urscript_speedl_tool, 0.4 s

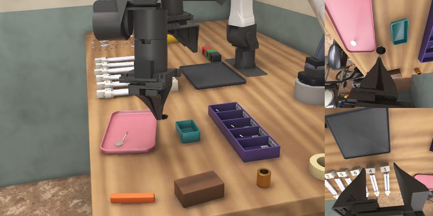R 64 251 998, 3 100 0, 25 -1 -97, 75. L -22 292 640, -4 99 -16, 96 0 -27, 1. Camera 368, -2 40 92, 100 5 0

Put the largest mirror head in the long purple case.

speedl(in_tool([0.000, 0.000, 0.000, 0.00, 0.00, 0.00]), a=5) # right
rq_move(0) # right
speedl(in_tool([0.005, 0.216, -0.009, 0.22, -0.02, 1.32]), a=5) # left
rq_move(255) # left
